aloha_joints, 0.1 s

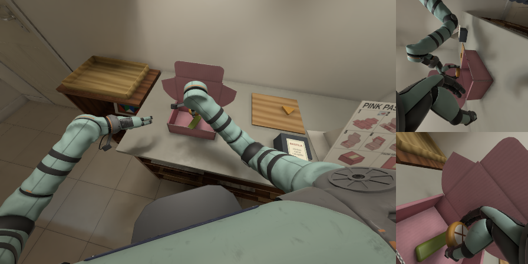R joints 37 11 -25 104 42 -128 93, 515 -112 924, 0 -1 -100, 96 -28 0, 51, tips 13 5 105, 17 68 105, 3 70 105. L joints 27 43 -27 109 88 -54 -59, 492 116 931, 63 -24 -74, 13 97 -20, 41, tips 13 -13 105, 18 -66 105, 3 -67 105. Torso joints 283. Base. Head -14 53. Camera 107 -18 1397, 51 -15 -85, -25 -97 2
[0.474, 0.752, -0.470, 1.907, 1.543, -0.945, -1.030, 0.51, 0.013, -0.013, 0.105, 0.018, -0.066, 0.105, 0.003, -0.067, 0.105, 0.646, 0.197, -0.433, 1.815, 0.724, -2.230, 1.625, 0.64, 0.013, 0.005, 0.105, 0.017, 0.068, 0.105, 0.003, 0.070, 0.105, 0.283, 0.000, 0.000, 0.000, -0.250, 0.929]

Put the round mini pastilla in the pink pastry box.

[0.473, 0.752, -0.470, 1.907, 1.543, -0.944, -1.032, 0.52, 0.013, -0.012, 0.105, 0.018, -0.066, 0.105, 0.003, -0.066, 0.105, 0.790, 0.187, -0.547, 1.635, 0.759, -2.212, 1.812, 0.46, 0.013, 0.016, 0.105, 0.017, 0.061, 0.105, 0.003, 0.066, 0.105, 0.283, 0.000, 0.000, 0.000, -0.249, 0.929]
